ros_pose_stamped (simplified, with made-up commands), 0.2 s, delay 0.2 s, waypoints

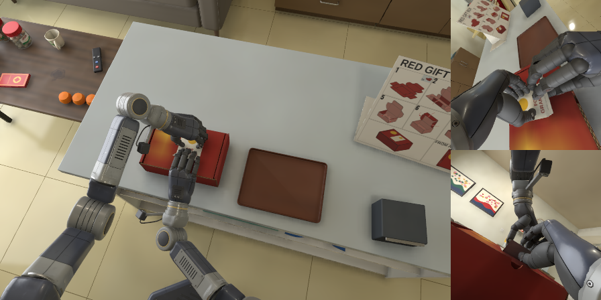R 570 186 103, 89 23 -39, 37 9 92, 17, tips 15 37 125, 22 68 126, 4 69 128, -15 68 124, -27 64 111. L 620 197 93, 1 0 -100, -40 92 -1, 35, tips 16 -22 124, 21 -71 125, 4 -73 125, -12 -73 122, -28 -75 109. Base. Camera 331 -102 952, 34 20 -92, 42 -90 -4
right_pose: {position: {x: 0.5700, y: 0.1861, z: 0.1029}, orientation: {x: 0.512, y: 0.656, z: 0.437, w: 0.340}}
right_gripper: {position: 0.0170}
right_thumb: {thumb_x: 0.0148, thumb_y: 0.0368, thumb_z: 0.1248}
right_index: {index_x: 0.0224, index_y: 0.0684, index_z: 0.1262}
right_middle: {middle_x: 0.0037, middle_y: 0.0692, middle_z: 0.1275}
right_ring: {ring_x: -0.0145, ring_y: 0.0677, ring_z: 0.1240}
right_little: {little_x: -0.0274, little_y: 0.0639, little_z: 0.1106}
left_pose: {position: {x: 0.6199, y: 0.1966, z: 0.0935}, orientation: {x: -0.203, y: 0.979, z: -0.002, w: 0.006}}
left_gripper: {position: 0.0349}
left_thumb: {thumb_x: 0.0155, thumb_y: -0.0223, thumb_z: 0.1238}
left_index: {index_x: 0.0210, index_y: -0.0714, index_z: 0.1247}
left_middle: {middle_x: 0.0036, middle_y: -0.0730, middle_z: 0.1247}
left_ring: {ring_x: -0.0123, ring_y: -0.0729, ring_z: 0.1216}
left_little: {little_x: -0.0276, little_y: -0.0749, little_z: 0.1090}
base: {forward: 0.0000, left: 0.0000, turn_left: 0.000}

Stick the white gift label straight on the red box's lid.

right_pose: {position: {x: 0.5543, y: 0.1842, z: 0.1029}, orientation: {x: 0.512, y: 0.657, z: 0.437, w: 0.340}}
right_gripper: {position: 0.0108}
right_thumb: {thumb_x: 0.0150, thumb_y: 0.0384, thumb_z: 0.1241}
right_index: {index_x: 0.0223, index_y: 0.0726, index_z: 0.1269}
right_middle: {middle_x: 0.0026, middle_y: 0.0747, middle_z: 0.1279}
right_ring: {ring_x: -0.0156, ring_y: 0.0742, ring_z: 0.1240}
right_little: {little_x: -0.0265, little_y: 0.0706, little_z: 0.1106}
left_pose: {position: {x: 0.6180, y: 0.1971, z: 0.0836}, orientation: {x: -0.203, y: 0.979, z: -0.001, w: -0.001}}
left_gripper: {position: 0.0165}
left_thumb: {thumb_x: 0.0154, thumb_y: -0.0273, thumb_z: 0.1234}
left_index: {index_x: 0.0206, index_y: -0.0695, index_z: 0.1247}
left_middle: {middle_x: 0.0037, middle_y: -0.0712, middle_z: 0.1248}
left_ring: {ring_x: -0.0123, ring_y: -0.0728, ring_z: 0.1217}
left_little: {little_x: -0.0276, little_y: -0.0757, little_z: 0.1090}
base: {forward: -0.0004, left: -0.0004, turn_left: -0.001}
